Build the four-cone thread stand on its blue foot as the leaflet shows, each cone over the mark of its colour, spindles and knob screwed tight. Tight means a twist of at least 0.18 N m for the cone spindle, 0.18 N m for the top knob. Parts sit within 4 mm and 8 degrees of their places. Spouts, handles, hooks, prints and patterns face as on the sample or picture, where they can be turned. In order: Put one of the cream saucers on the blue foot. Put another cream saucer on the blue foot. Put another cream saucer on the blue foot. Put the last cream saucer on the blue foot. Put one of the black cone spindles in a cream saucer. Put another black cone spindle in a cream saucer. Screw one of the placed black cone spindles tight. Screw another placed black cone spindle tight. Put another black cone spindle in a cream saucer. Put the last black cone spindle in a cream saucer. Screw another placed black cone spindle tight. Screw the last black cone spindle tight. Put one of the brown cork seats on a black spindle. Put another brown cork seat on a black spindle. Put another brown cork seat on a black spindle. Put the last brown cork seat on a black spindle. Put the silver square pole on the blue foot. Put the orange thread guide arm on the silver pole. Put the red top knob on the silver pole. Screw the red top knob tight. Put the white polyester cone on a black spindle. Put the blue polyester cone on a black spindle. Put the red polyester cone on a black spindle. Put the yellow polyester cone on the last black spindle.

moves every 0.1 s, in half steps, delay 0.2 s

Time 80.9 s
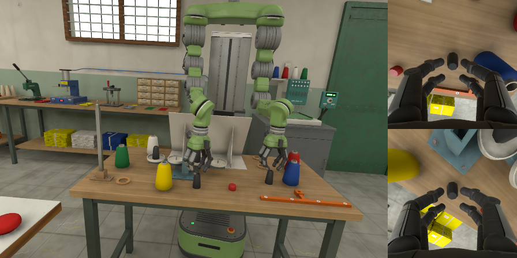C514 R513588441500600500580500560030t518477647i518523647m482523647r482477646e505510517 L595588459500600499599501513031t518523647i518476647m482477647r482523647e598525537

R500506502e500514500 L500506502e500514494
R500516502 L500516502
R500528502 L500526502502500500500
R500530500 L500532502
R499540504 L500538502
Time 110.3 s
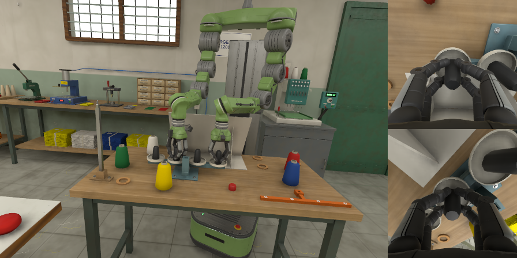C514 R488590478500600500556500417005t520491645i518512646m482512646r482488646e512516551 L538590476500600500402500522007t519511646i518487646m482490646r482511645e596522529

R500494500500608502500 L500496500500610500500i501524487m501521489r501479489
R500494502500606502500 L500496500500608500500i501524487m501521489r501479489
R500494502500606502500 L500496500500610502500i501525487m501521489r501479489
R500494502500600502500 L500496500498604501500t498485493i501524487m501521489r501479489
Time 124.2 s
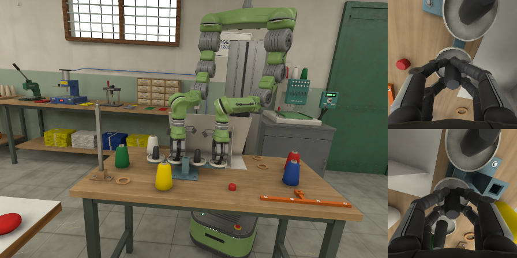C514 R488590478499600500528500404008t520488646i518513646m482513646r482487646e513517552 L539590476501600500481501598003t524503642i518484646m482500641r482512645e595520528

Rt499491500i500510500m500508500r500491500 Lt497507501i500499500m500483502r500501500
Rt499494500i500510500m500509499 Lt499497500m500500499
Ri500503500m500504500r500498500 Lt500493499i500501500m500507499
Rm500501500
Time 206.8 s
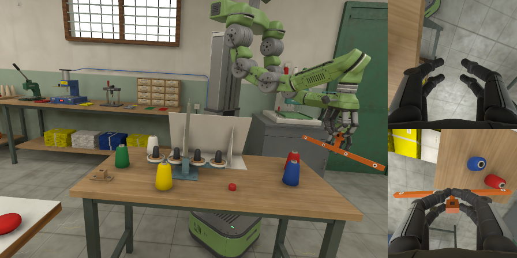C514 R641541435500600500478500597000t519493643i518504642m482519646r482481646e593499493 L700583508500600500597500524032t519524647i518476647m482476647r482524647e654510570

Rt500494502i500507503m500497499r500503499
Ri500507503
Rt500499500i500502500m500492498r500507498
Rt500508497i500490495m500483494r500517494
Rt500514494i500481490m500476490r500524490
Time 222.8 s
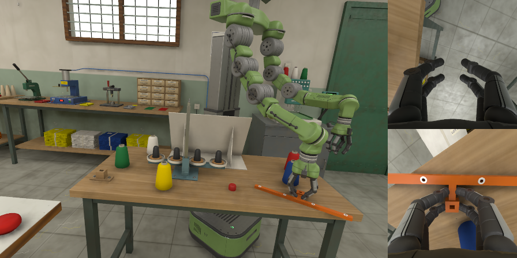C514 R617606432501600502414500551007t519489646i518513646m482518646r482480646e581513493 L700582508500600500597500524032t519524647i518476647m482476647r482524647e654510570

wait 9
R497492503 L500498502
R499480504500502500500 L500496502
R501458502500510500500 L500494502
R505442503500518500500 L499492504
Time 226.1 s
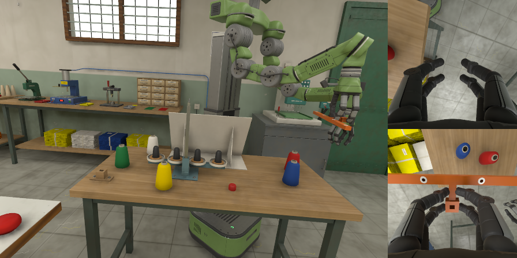C514 R646524440502600500523500597007t519489646i518513646m482518646r482480646e595492494 L700570508500600500597500524032t519524647i518476647m482476647r482524647e653508571

R526418511500532500500
R520434509500526500500
R515454508500518500500e508432502 Le503500497
R509470504500510500500t499519491i500473485
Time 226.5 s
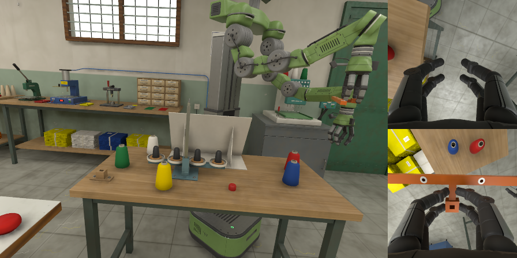C514 R653506442501600499548500588007t519489646i518513646m482518646r482480646e601472493 L700570509500600500597500524032t519524647i518476647m482476647r482524647e653508571

R503486503500504498500
hold
hold
hold
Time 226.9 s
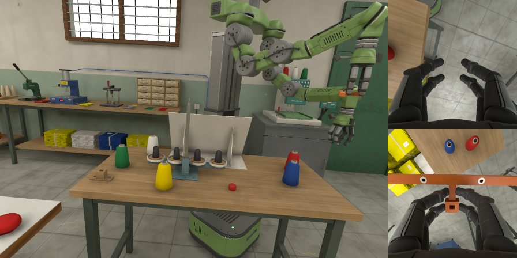C514 R654502443502600499552500585007t518489646i518512646m482518646r482480646e601466494 L700570509500600500597500524032t519524647i518476647m482476647r482524647e653508571

hold
R495498503 L498498501
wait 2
L498498501
hold
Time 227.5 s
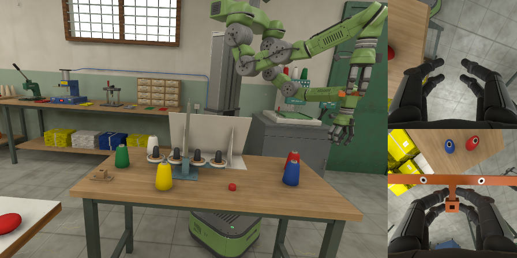C514 R654502442502600499552500586007t518489646i518512646m482518646r482480646e600466494 L700570508500600500597500524032t519524647i518476647m482476647r482524647e653508571

hold
B500500498
B500500493
B500500485
B500500477
B500500469
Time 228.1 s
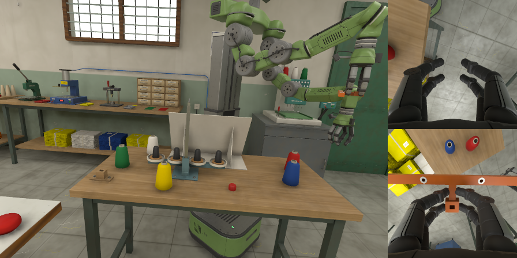C514 R652502442502600499553500585007t518489646i518512646m482518646r482480646e599466494 L699570507500600500597500523032t519524647i518476647m482476647r482524647e653508569

R496500501 B500500462
B501500454
B501500447
B500500440
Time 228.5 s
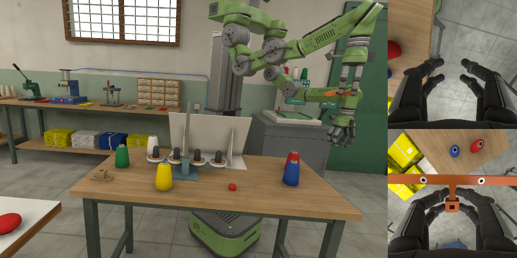C514 R641502436502600499559500581007t518489646i518512646m482518646r482480646e592466492 L692570498500600500599500515032t519524647i518476647m482476647r482524647e651508564

B500500435
B500500430
B501500425
B501500421
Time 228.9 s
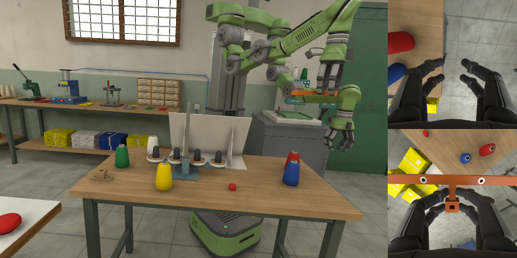C514 R615502428502600499572500570007t518489646i518512646m482518646r482480646e577466491 L677570480500600500600500499032t519524647i518476647m482476647r482524647e647508552

B501500418
B500500416
B500500413
B500500412
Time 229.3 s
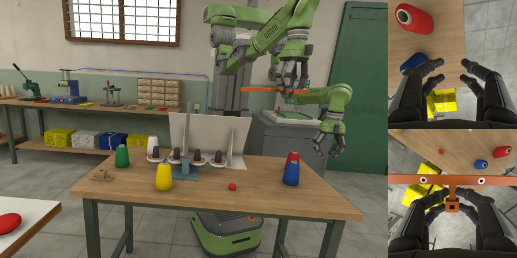C514 R575502423501600499587499549007t518489646i518512646m482518646r482480646e550466495 L647570458500600500596500474032t519524647i518476647m482476647r482524647e635508534

B501500411
B501500412
B501500414
B500500415
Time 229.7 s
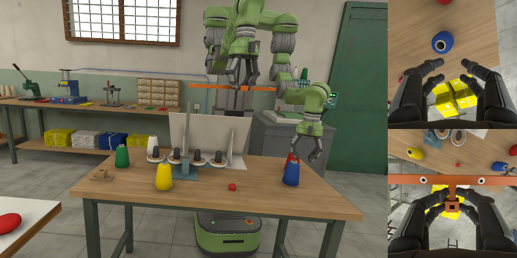C514 R539502428501600498596499529007t518489646i518512646m482518646r482480646e534466502 L617570446500600500588500453032t519524647i518476647m482476647r482524647e624508524

B500500418
B500500421
B501500426
B501500430
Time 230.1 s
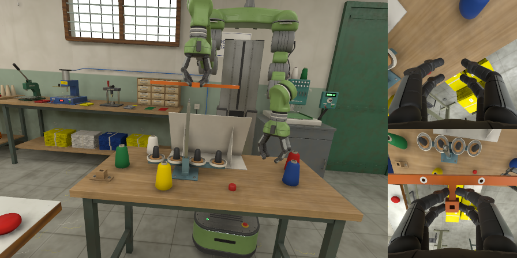C514 R502502441501600498600499505007t518489646i518512646m482518646r482480646e515466515 L582570440500600500574500433032t519524647i518476647m482476647r482524647e608508514

B501500435
B500500442
B500500448
R503496503 B500500454
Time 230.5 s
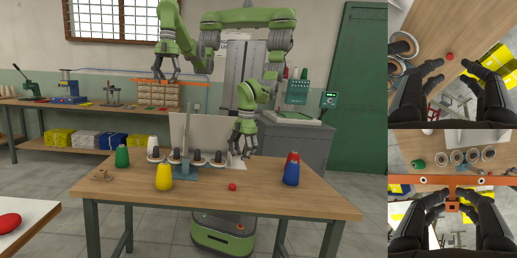C514 R471502462500600498598499482007t518489646i518512646m482518646r482480646e499466532 L549570443500600500557500418032t519524647i518476647m482476647r482524647e590508508

B500500462
B500500470
B500500478
B500500485
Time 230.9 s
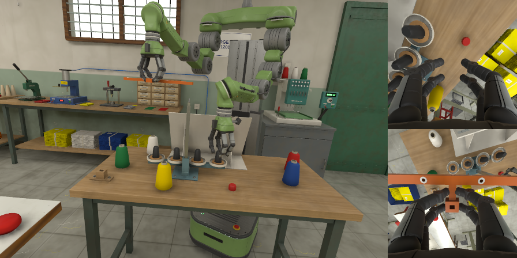C514 R457502476500600498595499470007t518489646i518512646m482518646r482480646e494466541 L532570447500600500547500412032t519524647i518476647m482476647r482524647e581508508

hold
hold
hold
R512500503 L506504500500496500500 B500500500
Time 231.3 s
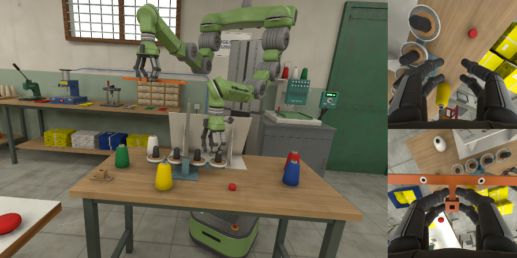C514 R453502481500600498594499467007t518489646i518512646m482518646r482480646e493466543 L527570449500600500544500410032t519524647i518476647m482476647r482524647e579508507

R522504503500496500500 L511510499500490500500
R541508502500492500500e519504507 L517518496500480500500
R558512500500488500500e530504512 L524526494500468500500
R576518501500482500500e540514514 L531534491500452500500e503508497
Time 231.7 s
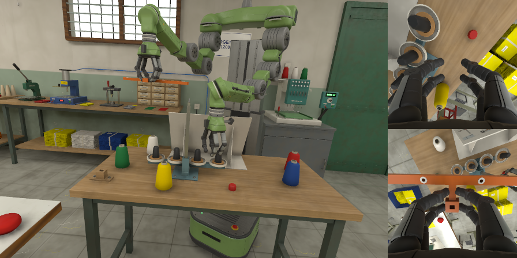C514 R456503480500600498595500469007t518489646i518512646m482518646r482480646e495467544 L528572448500600500548500412032t519524647i518476647m482476647r482524647e580509507

R588522502500478500500 L538542487500438500500e515512498
R595522501500480500500 L547554485500430500500
R597524500502482500500 L556566483500426500500
R597522500502482499500 L554564481500430500500
